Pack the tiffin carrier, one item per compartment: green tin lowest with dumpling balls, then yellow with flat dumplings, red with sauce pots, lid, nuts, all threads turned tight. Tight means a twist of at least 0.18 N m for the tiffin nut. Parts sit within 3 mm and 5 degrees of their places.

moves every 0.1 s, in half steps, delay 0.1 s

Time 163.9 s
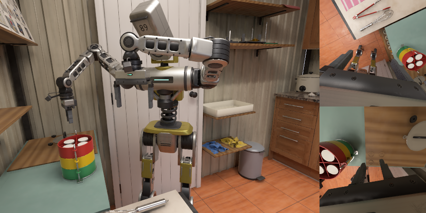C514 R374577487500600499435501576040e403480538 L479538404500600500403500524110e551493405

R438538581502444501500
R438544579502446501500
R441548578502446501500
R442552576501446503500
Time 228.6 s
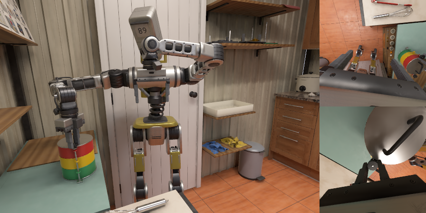C514 R410583421500600500546500589027e370527481 L494538425500600500400500491110e562493449

R502502501500522500510
R502502501500502500509
R500502500500500500500
R500500500
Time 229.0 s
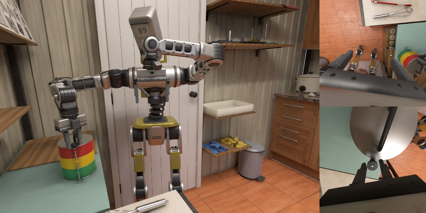C514 R410583422500600500562500579036e370527481 L494538424500600500400500491110e562493449

R500500500500496500500
R500498500500482500500
R500498500500464500500e497490501
R500498500500434500500
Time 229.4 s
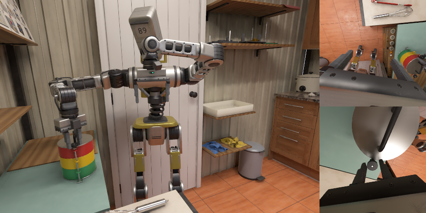C514 R410583422500600501554500584036e370527481 L494538424500600500400500491110e562493449

R500498500500406500500
R500500500500392500500
R500500500500390500500
R500500500501390498500
